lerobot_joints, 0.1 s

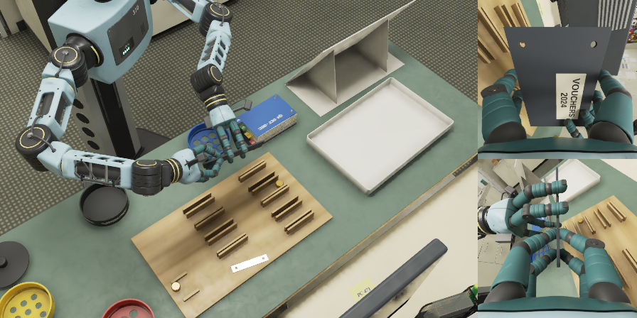R joints 82 75 -73 83 139 -68 57, 552 -311 244, 36 78 -51, 66 -59 -45, 0, tips 19 -6 130, 19 7 131, -19 7 130, -19 -6 130. L joints 78 -11 -74 66 -147 50 33, 591 -251 219, 67 -58 -47, 23 -44 87, 112, tips 19 65 130, 19 -64 131, -19 -64 131, -19 65 130. Torso joints 632. Base. Camera 921 -962 1297, -24 53 -81, 91 41 0
{"right_j1.pos": 81.8, "right_j2.pos": 74.9, "right_j3.pos": -73.3, "right_j4.pos": 83.0, "right_j5.pos": 138.7, "right_j6.pos": -67.8, "right_j7.pos": 56.8, "right_grip.pos": 0, "right_thumb_x.pos": 18.5, "right_thumb_y.pos": -5.6, "right_thumb_z.pos": 130.1, "right_index_x.pos": 18.6, "right_index_y.pos": 7.4, "right_index_z.pos": 130.9, "right_middle_x.pos": -18.6, "right_middle_y.pos": 7.2, "right_middle_z.pos": 130.1, "right_ring_x.pos": -18.6, "right_ring_y.pos": -5.9, "right_ring_z.pos": 130.1, "left_j1.pos": 78.2, "left_j2.pos": -10.7, "left_j3.pos": -74.4, "left_j4.pos": 66.2, "left_j5.pos": -146.6, "left_j6.pos": 50.1, "left_j7.pos": 33.4, "left_grip.pos": 100, "left_thumb_x.pos": 18.9, "left_thumb_y.pos": 64.6, "left_thumb_z.pos": 130.3, "left_index_x.pos": 18.6, "left_index_y.pos": -63.8, "left_index_z.pos": 130.6, "left_middle_x.pos": -18.6, "left_middle_y.pos": -63.8, "left_middle_z.pos": 130.6, "left_ring_x.pos": -18.6, "left_ring_y.pos": 64.7, "left_ring_z.pos": 130.3, "t1.pos": 632.0, "forward.pos": 0.0, "left.pos": 0.0, "turn_left.pos": 0.0}

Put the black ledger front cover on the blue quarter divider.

{"right_j1.pos": 81.8, "right_j2.pos": 74.9, "right_j3.pos": -73.3, "right_j4.pos": 83.0, "right_j5.pos": 138.8, "right_j6.pos": -67.8, "right_j7.pos": 56.7, "right_grip.pos": 0, "right_thumb_x.pos": 18.5, "right_thumb_y.pos": 19.5, "right_thumb_z.pos": 113.5, "right_index_x.pos": 18.6, "right_index_y.pos": -32.5, "right_index_z.pos": 97.0, "right_middle_x.pos": -18.6, "right_middle_y.pos": -30.3, "right_middle_z.pos": 99.7, "right_ring_x.pos": -18.6, "right_ring_y.pos": 30.9, "right_ring_z.pos": 100.2, "left_j1.pos": 78.2, "left_j2.pos": -10.8, "left_j3.pos": -74.3, "left_j4.pos": 66.1, "left_j5.pos": -146.4, "left_j6.pos": 50.2, "left_j7.pos": 33.3, "left_grip.pos": 67, "left_thumb_x.pos": 18.9, "left_thumb_y.pos": 47.2, "left_thumb_z.pos": 135.2, "left_index_x.pos": 18.6, "left_index_y.pos": -35.7, "left_index_z.pos": 135.1, "left_middle_x.pos": -18.6, "left_middle_y.pos": -36.2, "left_middle_z.pos": 135.1, "left_ring_x.pos": -18.6, "left_ring_y.pos": 36.1, "left_ring_z.pos": 135.3, "t1.pos": 632.0, "forward.pos": 0.1, "left.pos": 0.0, "turn_left.pos": 0.0}
